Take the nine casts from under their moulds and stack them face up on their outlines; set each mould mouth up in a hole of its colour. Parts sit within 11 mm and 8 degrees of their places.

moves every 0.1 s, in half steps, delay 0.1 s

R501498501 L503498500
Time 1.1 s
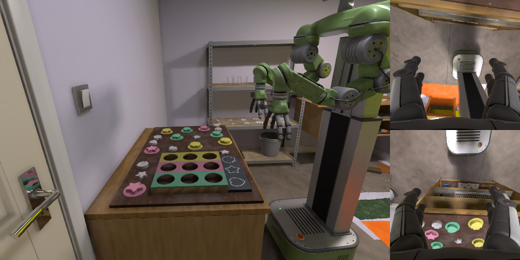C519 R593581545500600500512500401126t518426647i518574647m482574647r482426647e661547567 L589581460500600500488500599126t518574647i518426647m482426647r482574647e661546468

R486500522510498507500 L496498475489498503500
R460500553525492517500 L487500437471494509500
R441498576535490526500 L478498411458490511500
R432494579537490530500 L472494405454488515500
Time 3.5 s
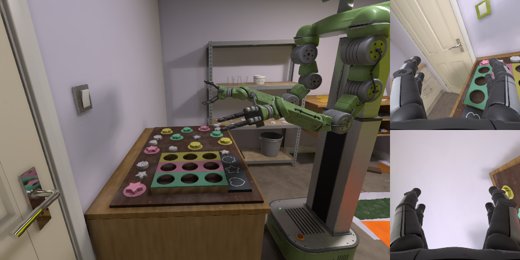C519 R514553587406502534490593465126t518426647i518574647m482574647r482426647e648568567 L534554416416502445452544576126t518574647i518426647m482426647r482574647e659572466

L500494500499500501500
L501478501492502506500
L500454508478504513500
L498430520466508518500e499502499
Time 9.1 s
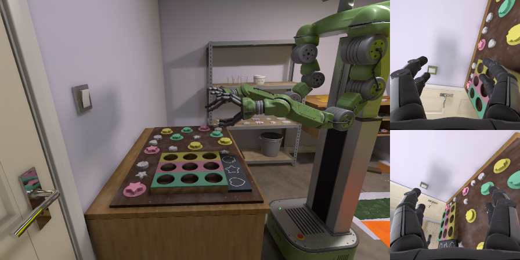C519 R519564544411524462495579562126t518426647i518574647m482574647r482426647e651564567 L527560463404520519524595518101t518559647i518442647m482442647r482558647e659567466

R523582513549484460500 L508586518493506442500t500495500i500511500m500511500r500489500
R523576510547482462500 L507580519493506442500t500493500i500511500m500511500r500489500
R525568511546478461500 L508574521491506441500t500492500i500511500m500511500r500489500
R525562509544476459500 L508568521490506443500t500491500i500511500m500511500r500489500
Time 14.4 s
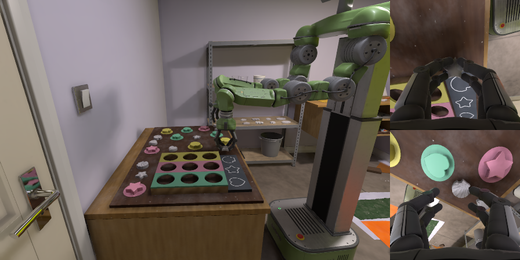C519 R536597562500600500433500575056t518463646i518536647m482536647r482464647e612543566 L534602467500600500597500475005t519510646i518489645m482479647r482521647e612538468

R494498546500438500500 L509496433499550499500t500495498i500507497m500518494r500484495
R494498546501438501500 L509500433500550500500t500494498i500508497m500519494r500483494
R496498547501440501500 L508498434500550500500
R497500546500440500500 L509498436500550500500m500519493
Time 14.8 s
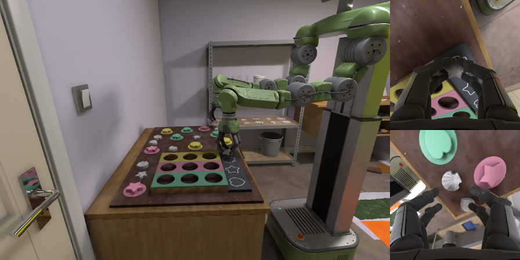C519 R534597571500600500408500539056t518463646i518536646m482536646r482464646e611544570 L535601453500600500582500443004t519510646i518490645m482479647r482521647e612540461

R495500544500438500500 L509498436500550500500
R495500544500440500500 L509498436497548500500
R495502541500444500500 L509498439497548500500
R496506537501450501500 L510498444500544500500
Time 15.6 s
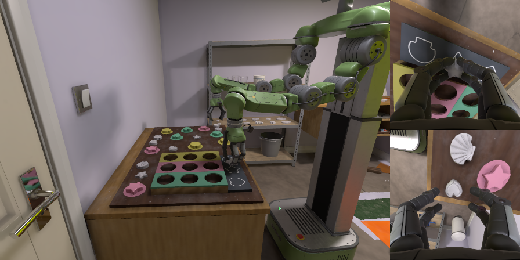C519 R532600586501600499404500471056t518463646i518536646m482536646r482464646e608547576 L537601431500600499536500407004t519510646i518490645m482479647r482521647e612541452

hold
hold
hold
R506516500501500501500 L503510500500502500500
R507534498501502501500 L506522500
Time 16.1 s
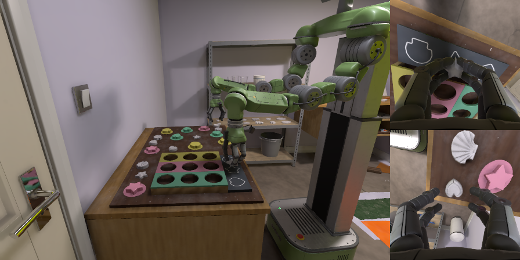C519 R532601586500600499404500471056t518463646i518536646m482536646r482464646e608547575 L537601431500600500534500406005t519510646i518489646m482479647r482521647e612541452

R507542498 L506526500500502500500
R506536500 L503522500
R504526501 L503518500
R503516500 L503510500
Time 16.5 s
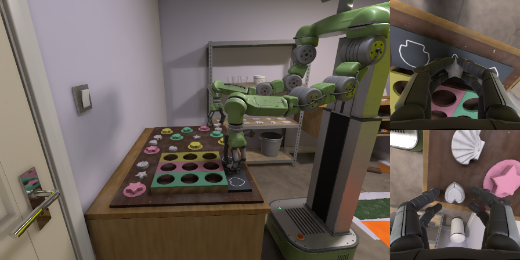C519 R533609586500600500404500472056t518463646i518536646m482536646r482464646e609551575 L538607430500600500533500406005t519510646i518489646m482479647r482521647e612543452

L504504501
R503500500
hold
hold
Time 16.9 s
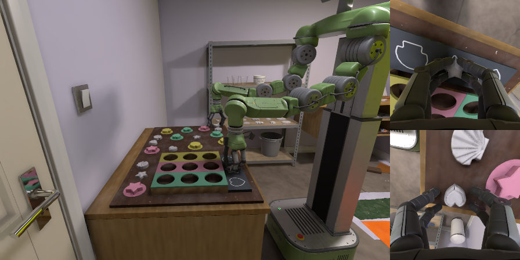C519 R533611586500600500404500472056t518463646i518536646m482536646r482464646e609551575 L538608430500600500533500406005t519510646i518489646m482479647r482521647e613543452

Rt500505500i500495500m500495500r500506500 Lt500498499i500502499m500508498r500493498
Rt500511500i500489500m500489500r500511500 Lt500499500i500501500m500501500r500499500
Rt500512500i500488500m500488500r500512500 Lt500501500i500499500m500499500r500501500
Rt500505500i500496500m500496500r500504500 Lt500502500i500498500m500498500r500501500
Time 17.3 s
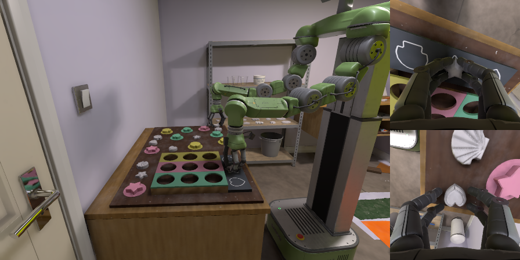C519 R532611586500600500404500472038t518473646i518527647m482527647r482473647e609551575 L538608430500600500533500406006t519511647i518489646m482478648r482523648e613543452

Rt500504499i500494499m500494499r500507499 Lt500503500i500497500m500498500r500502500
Rt500502500i500498500m500498500r500502500 Lt500503500i500497500m500498500r500503500
Rt500501500 Lt500511500i500490500m500493499r500507499
Rt500504500i500494499m500494499r500505499 Lt500515500i500486501m500490499r500510499
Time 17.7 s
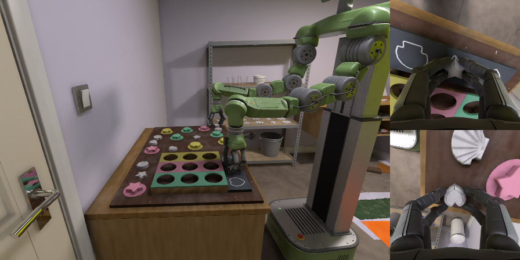C519 R532611586500600500404500472033t518476646i518525646m482524646r482476646e609551575 L538608430500600500533500406016t519516647i518484646m482475648r482526647e613543452

Rt500507498i500489497m500489497r500511497 Li500487501m500492499r500507499
Rt500508497i500487496m500488496r500512496 Lm500497500r500502500
Lm500502500r500498500
Lr500496500
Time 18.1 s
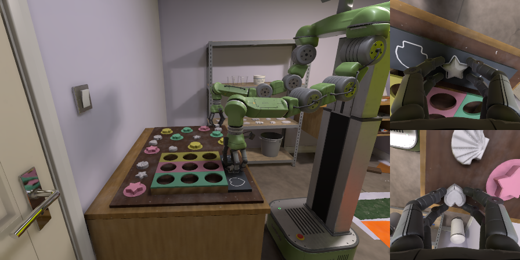C519 R532611586500600500404500472029t519477646i518523646m482522646r482478646e609551575 L538608430500600500533500406041t519529646i518472647m482469647r482532647e613543452

R503492500 L506484503r500497500
R503482500m500491497e494504500 L510456507e503496503
R503472500 L525444523500498500500e519504512
R503464500 L549456544500494500500
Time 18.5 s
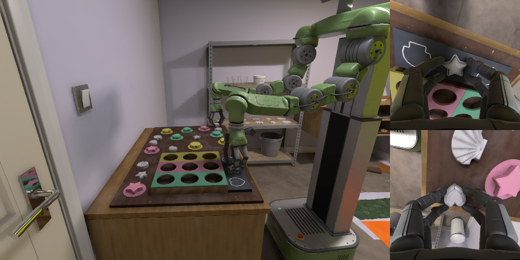C519 R533608586500600500404500472029t519477646i518523646m482522646r482478646e609551575 L540601432500600499534500406041t519529646i518472647m482470647r482529647e615544453

R503460500 L569476561501492499500
R507462498 L576492568501490499500
R510464498 L573496568501490499500
R515470495 L572500567501490499500
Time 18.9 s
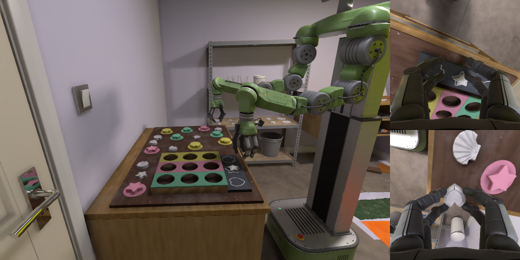C519 R533600586500600500404500472029t519477646i518523646m482522646r482478646e609548575 L554598446499600500540500408041t519529646i518472647m482470647r482529647e629549461

R518482495e510504495 L567500560501492499500
R521492495501500499500e510512498 L557500551501492499500
R518496495e507510498 L539500535
Re503504500 L521502516
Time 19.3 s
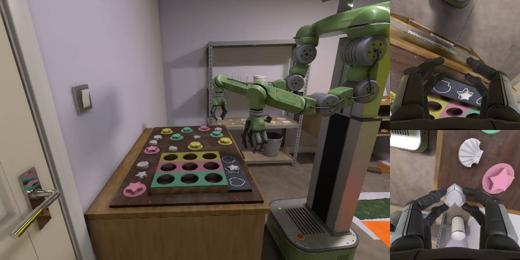C519 R537598585500600501404500472029t519477646i518523646m482522646r482478646e612550574 L565598456499600500545500410041t519529646i518471647m482470647r482529647e641551465

hold
hold
hold
R503498500
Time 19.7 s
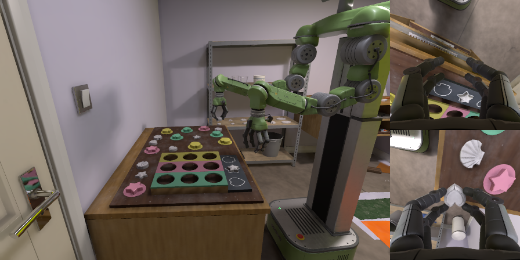C519 R537598585500600501404501472029t519477646i518523646m482522646r482478646e612550574 L566598456500600500544500410041t519529646i518471647m482470647r482529647e641551465

hold
L503498500 B504501505
B511504513
B519507522
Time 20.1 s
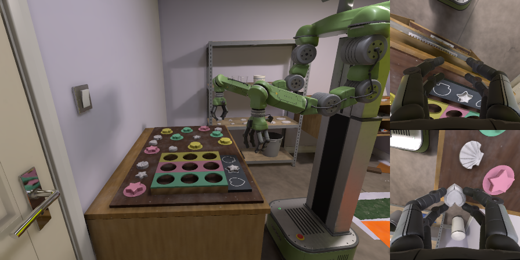C519 R535598583500600500405500470029t519477646i518523646m482522646r482478646e609550572 L566597454500600500546500411041t519529646i518471647m482470647r482529647e640551464

B527509531
B534512540
B540515547
B545517553
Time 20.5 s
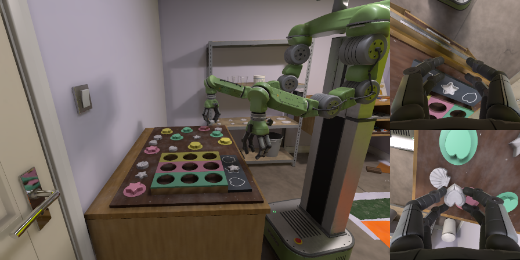C519 R516598559500600500408500460029t519477646i518523646m482522646r482478646e592550557 L560598435500600500555500417041t519529646i518471647m482470647r482529647e634551452

B549519558
B551520562
B553521564
B554521565
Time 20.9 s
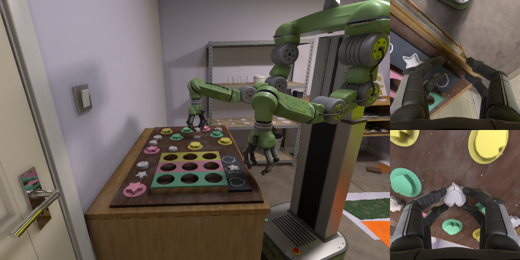C519 R492598517500600501417501444029t519477646i518523646m482522646r482478646e567550528 L558598402500600500569500428041t519529646i518471647m482470647r482529647e627551433

B554521564
B551520561
B548519558
B544517553
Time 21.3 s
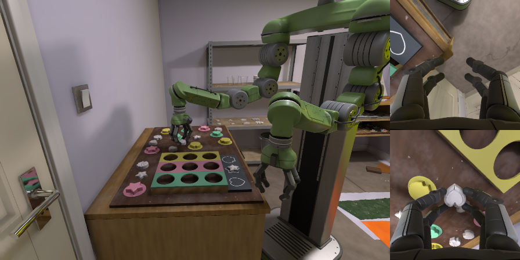C519 R476598470500600501428501430029t519477646i518523646m482522646r482478646e548550495 L561598369500600500581500441041t519529646i518471647m482470647r482529647e624551412

R506496503499500501500 B539514547
B533512539
Rr500509497 B526509531
B519507522
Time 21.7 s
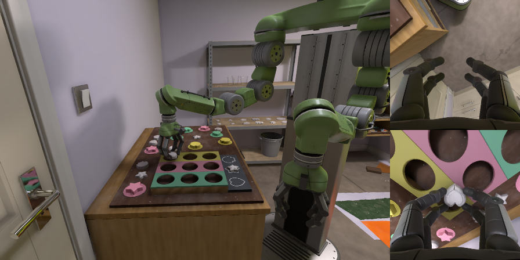C519 R470598438500600501437500422029t519477646i518523646m482522646r482478646e539550472 L567598348500600500587500451041t519529646i518471647m482470647r482529647e624551398

B511504513
hold
hold
hold
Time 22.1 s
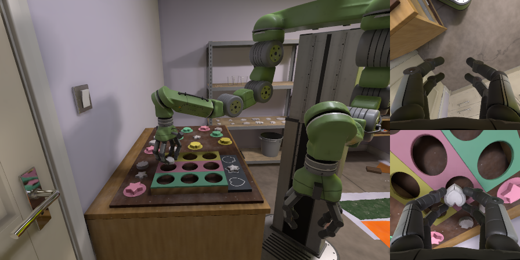C519 R470598432500600501439500421029t519477646i518523646m482522646r482478646e537550467 L568598344500600500588500453041t519529646i518471647m482470647r482529647e624551396

hold
hold
hold
hold
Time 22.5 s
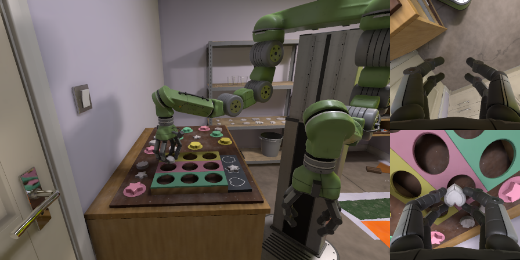C519 R469598432500600500439500421029t519477646i518523646m482522646r482478646e537550467 L568598344500600500588500453041t519529646i518471647m482470647r482529647e624551395

hold
hold
hold
R531488493500492500500
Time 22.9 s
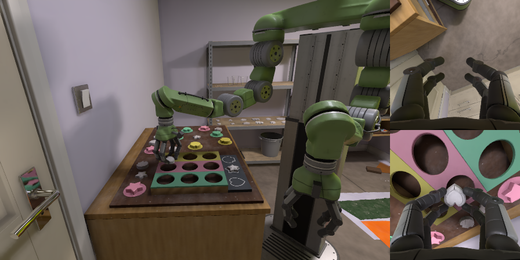C519 R470598432500600500439500421029t519477646i518523646m482522646r482478646e537550467 L568598344500600500588500453041t519529646i518471647m482470647r482529647e624551395

R561482480500482500500
R588484471500476500500
R603492469500472500500
R609496468500470500500
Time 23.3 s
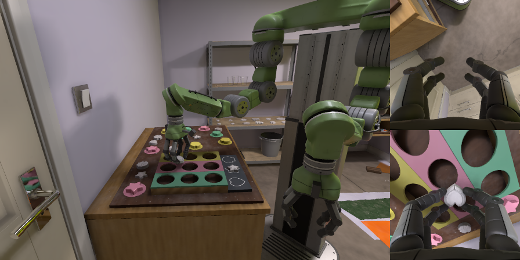C519 R485595427499600500452500412029t519477646i518523646m482522646r482478646e548552468 L568598344500600500588500453041t519529646i518471647m482470647r482529647e624551395

R607500467501470499500
R606500466500470497500
R606500466500468497500
R607500467500468497500
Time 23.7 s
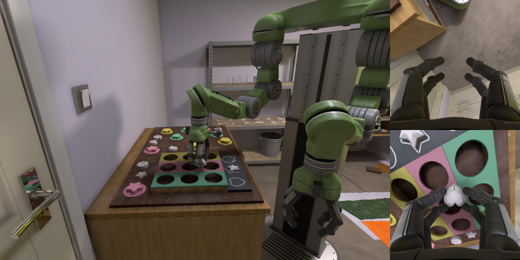C519 R507595419499600500472500404029t519477646i518523646m482522646r482478646e561554471 L568598344500600500588500453041t519529646i518471647m482470647r482529647e624551395

R607500467500470497500
R607502467500470497500
R603506469499470499500
R586518475500476500500
